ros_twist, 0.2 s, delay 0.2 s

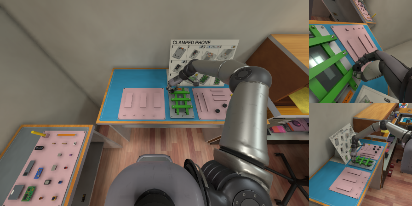R 543 -121 56, 0 -1 -100, -17 99 -1, 17, tips 11 24 104, 20 55 105, 5 54 105, -8 34 51. Base. Head 0 59. Camera 120 -2 602, 51 0 -86, 0 -100 0

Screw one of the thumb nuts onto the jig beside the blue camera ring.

twist: {linear: {x: 0.000, y: 0.000, z: 0.000}, angular: {x: 0.00, y: -0.02, z: -1.94}}
gripper: {position: 0.003}
thumb: {thumb_x: 0.007, thumb_y: 0.001, thumb_z: 0.000}
index: {index_x: 0.000, index_y: 0.000, index_z: 0.000}
middle: {middle_x: 0.000, middle_y: 0.000, middle_z: 0.000}
ring: {ring_x: 0.000, ring_y: 0.000, ring_z: -0.005}
cmd_vel: {linear: {x: 0.000, y: 0.000}, angular: {z: 0.00}}
head: {pan: 0.00, tilt: 0.00}
